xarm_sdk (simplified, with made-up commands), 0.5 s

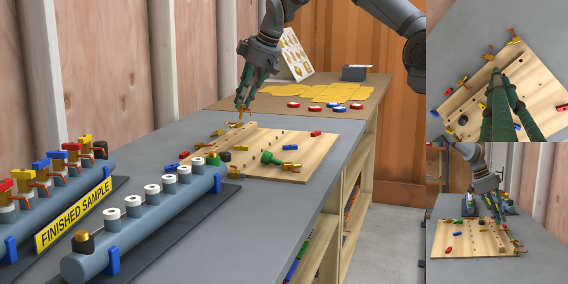R 692 -346 114, 42 -6 -91, 0 -100 6, 21. Base. Camera 179 1025 397, 39 -88 -27, -92 -40 -2
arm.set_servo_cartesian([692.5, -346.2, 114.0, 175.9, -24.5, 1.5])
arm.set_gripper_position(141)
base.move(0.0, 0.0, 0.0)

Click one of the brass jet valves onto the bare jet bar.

arm.set_servo_cartesian([692.7, -342.9, 115.5, 175.5, -24.5, 1.6])
arm.set_gripper_position(0)
base.move(0.0, 121.3, 0.0)
